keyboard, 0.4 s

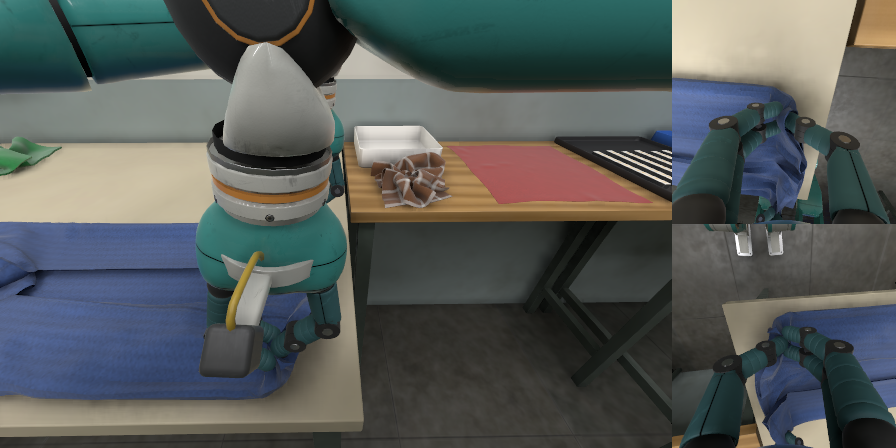R -51 220 130, -12 99 0, -99 -12 -1, 0, tips 0 -4 142, 12 6 145, -12 5 144. L -45 220 350, -9 100 1, 100 9 1, 0, tips 0 7 141, 12 -9 145, -12 -8 144. Base. Head 0 35. Camera 1058, 0 58 81, 100 0 0

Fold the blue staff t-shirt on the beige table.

R> a2 r4 L> a2 r4
